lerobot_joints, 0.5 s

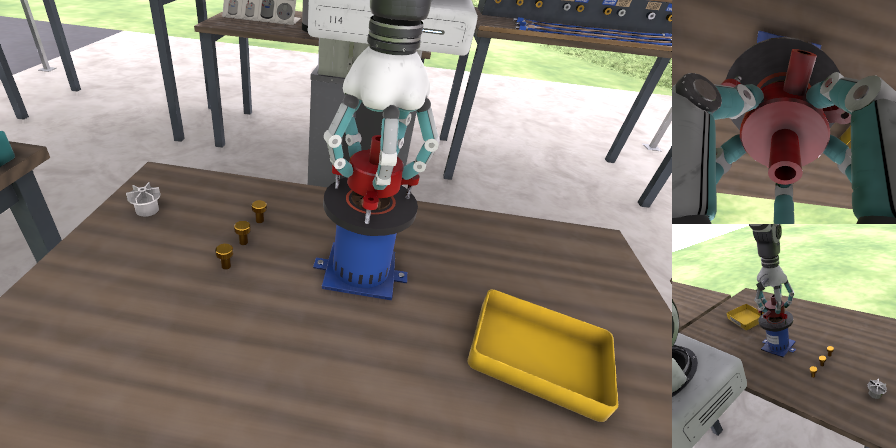R joints -10 27 112 0 40 -40, 543 85 202, 0 0 -100, 65 76 0, 67, tips 0 -40 146, 40 -12 146, 25 34 146, -25 34 146, -39 -13 146. Torso joints 776. Base. Camera 1047 107 475, -79 -11 -60, -19 98 7
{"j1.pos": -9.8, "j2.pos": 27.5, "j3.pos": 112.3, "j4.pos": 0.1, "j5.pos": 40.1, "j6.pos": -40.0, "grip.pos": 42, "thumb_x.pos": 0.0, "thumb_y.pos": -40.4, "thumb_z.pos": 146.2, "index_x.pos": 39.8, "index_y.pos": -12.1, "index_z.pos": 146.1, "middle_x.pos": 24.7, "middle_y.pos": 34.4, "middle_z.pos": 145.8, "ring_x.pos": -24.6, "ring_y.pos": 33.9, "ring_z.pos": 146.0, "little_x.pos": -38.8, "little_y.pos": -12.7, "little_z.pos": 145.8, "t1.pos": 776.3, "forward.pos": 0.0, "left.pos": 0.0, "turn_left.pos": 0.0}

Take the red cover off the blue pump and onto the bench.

{"j1.pos": -6.6, "j2.pos": 29.1, "j3.pos": 101.9, "j4.pos": 0.2, "j5.pos": 49.0, "j6.pos": -43.2, "grip.pos": 33, "thumb_x.pos": 0.0, "thumb_y.pos": -18.1, "thumb_z.pos": 137.6, "index_x.pos": 10.3, "index_y.pos": -3.3, "index_z.pos": 133.7, "middle_x.pos": 7.3, "middle_y.pos": 9.0, "middle_z.pos": 134.0, "ring_x.pos": -6.8, "ring_y.pos": 9.6, "ring_z.pos": 133.8, "little_x.pos": -11.6, "little_y.pos": -4.0, "little_z.pos": 134.4, "t1.pos": 776.3, "forward.pos": 0.0, "left.pos": -0.1, "turn_left.pos": 0.0}
